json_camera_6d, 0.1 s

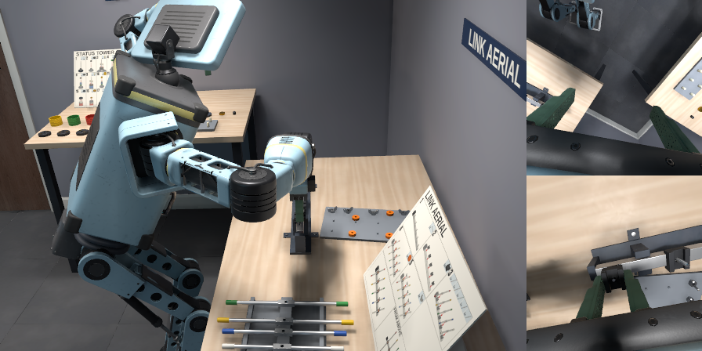R 102 107 1440, 7 89 46, 7 -46 89, 29. L -209 -387 1855, 7 89 46, -27 -43 86, 110. Base. Camera 1628, -7 -89 -46
{"right": {"position": [0.102, 0.107, 1.440], "rotation": [-0.995, 0.026, 0.092, 0.069, -0.459, 0.886], "gripper": 0.029}, "left": {"position": [-0.209, -0.387, 1.855], "rotation": [-0.961, 0.183, -0.206, -0.267, -0.426, 0.865], "gripper": 0.110}, "base": [0.000, 0.000, 0.000]}

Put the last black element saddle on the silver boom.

{"right": {"position": [0.101, 0.113, 1.443], "rotation": [-0.995, 0.026, 0.092, 0.069, -0.459, 0.886], "gripper": 0.000}, "left": {"position": [-0.209, -0.387, 1.855], "rotation": [-0.961, 0.183, -0.206, -0.267, -0.426, 0.865], "gripper": 0.110}, "base": [0.000, 0.000, 0.000]}
